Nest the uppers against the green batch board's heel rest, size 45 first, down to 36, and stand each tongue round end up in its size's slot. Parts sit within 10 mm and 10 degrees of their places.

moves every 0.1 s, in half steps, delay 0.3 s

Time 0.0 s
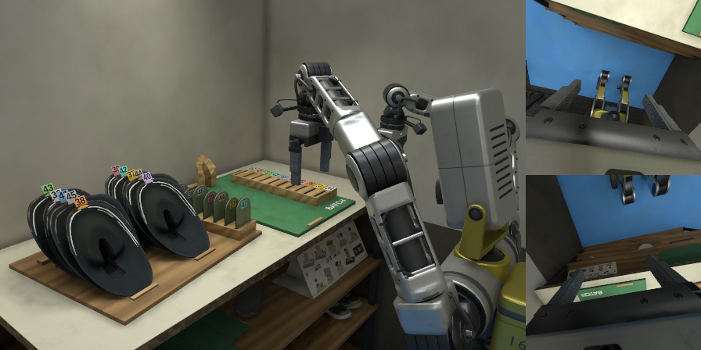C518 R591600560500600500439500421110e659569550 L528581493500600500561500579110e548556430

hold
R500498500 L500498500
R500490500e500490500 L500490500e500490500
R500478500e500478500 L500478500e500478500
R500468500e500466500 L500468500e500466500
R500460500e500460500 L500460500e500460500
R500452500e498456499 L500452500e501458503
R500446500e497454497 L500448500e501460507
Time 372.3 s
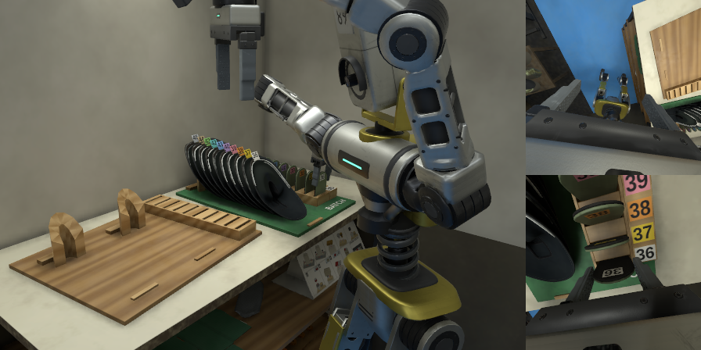C518 R554635639490599508563500577068e506549599 L490527435500600500464500593110e553502418

hold
hold
R500500500500500500510
R500500500500500500509
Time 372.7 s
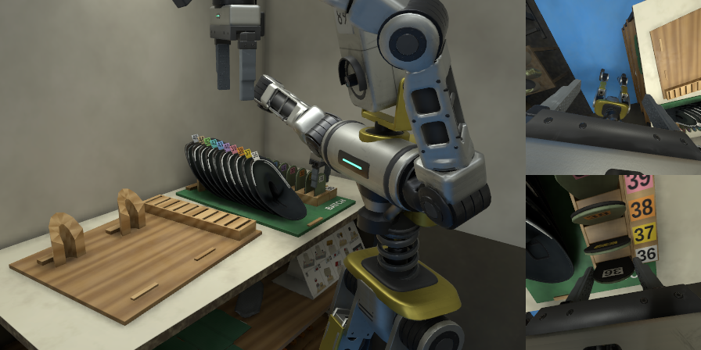C518 R554637639492599507563499577068e506549598 L490527435500600500464500593110e553502418

hold
hold
R500492500
R500470500
R496444500501500503500
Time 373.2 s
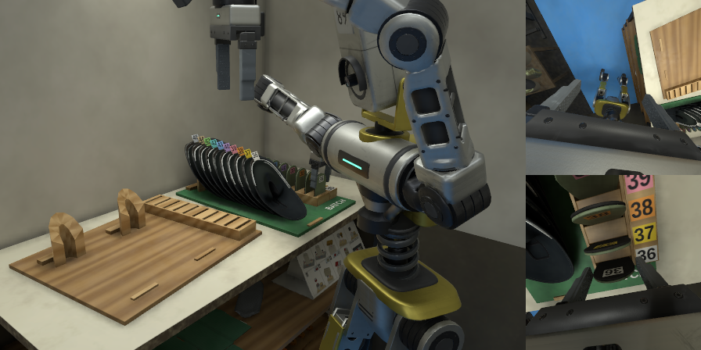C518 R554637639492599507563499577077e506549598 L490527435500600500464500593110e553502418

R486422498504500506500
R470410498510500513500
R447414497517500521500
R430422496521500527500
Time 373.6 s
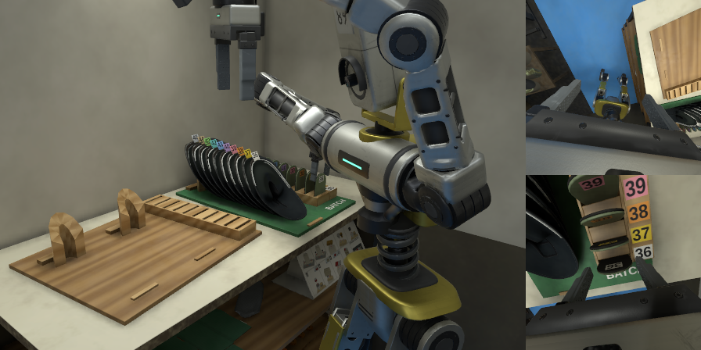C518 R553628639491599508563500577077e504547597 L490527435500600500464500593110e553502418

R424428495522500529500
R424430495524500530513
R425430496524500530500
R426430494524498530500
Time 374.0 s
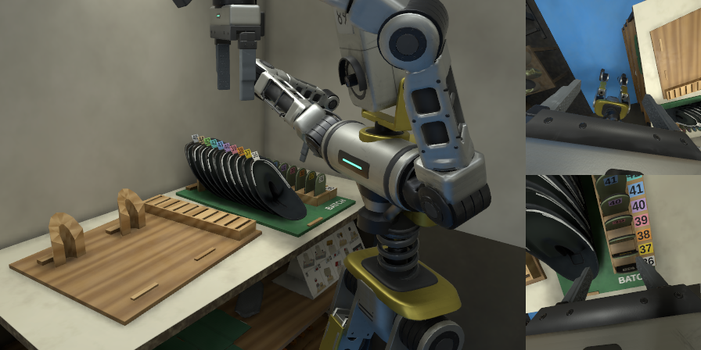C518 R541610638476595521563499577077e500536588 L490527434500600500464500593110e553502418

R426430494524498530500
R425430496524500530500
R426430494522500529500
R433434495521500527500
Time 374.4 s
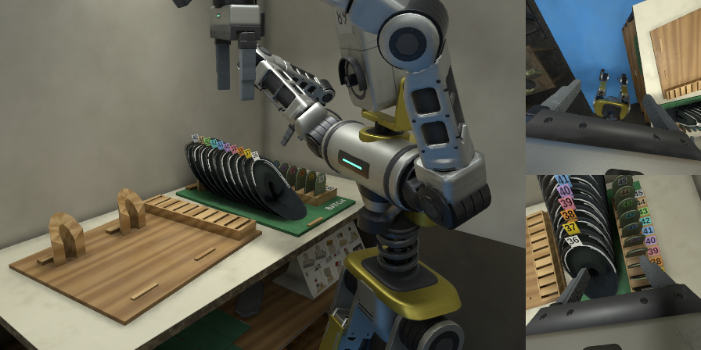C518 R525595637456582537563499578090e497526576 L490527435500600500464500593110e553502418

R445446496518500523500
R459460495514500519500
R473472497508500512500
R485484500506498507500
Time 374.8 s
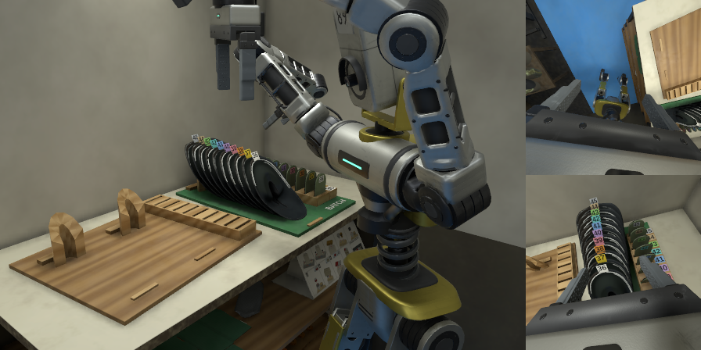C518 R510580636441564549563500577090e495518563 L490527434500600500464500593110e553502418

R494494499
R498500499500500500500
hold
hold
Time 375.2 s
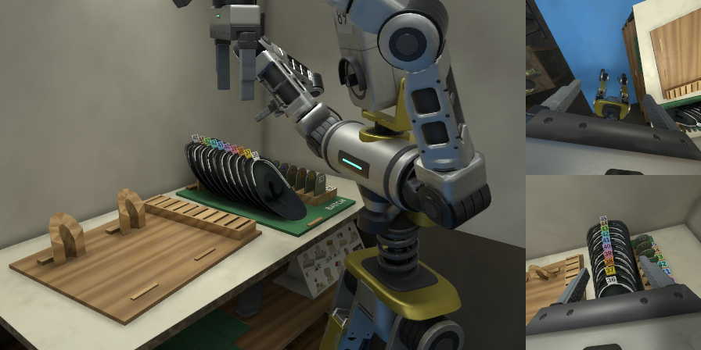C518 R505575635436556552563500578090e495516558 L490527434500600500464500593110e553502418

hold
hold
hold
hold
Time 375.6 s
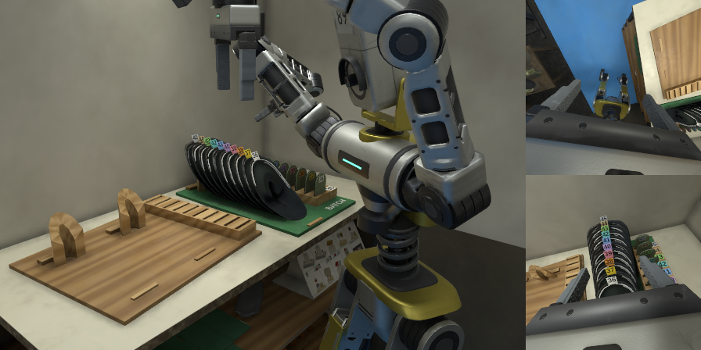C518 R505575635436556552563500577090e495516558 L490527435500600500464500593110e553502418

hold
hold
hold
hold
